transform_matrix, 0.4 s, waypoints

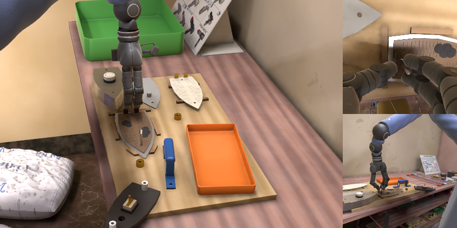R 614 -9 72, -4 -20 -98, -15 -97 20, 7, tips 0 -16 176, 15 15 178, -15 13 178. Base. Camera 220 -1218 830, 34 78 -53, 93 -38 3
matrix: 0.988 -0.149 -0.036 0.614 -0.153 -0.968 -0.197 -0.009 -0.005 0.200 -0.980 0.072; gripper: 0.007; thumb: 0.000 -0.016 0.176; index: 0.015 0.015 0.178; middle: -0.015 0.013 0.178
base: 0.000 0.000 0.000

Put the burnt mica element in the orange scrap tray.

matrix: 0.988 -0.149 -0.035 0.614 -0.153 -0.968 -0.197 -0.010 -0.004 0.200 -0.980 0.052; gripper: 0.000; thumb: 0.000 -0.007 0.173; index: 0.015 0.007 0.176; middle: -0.015 0.005 0.175
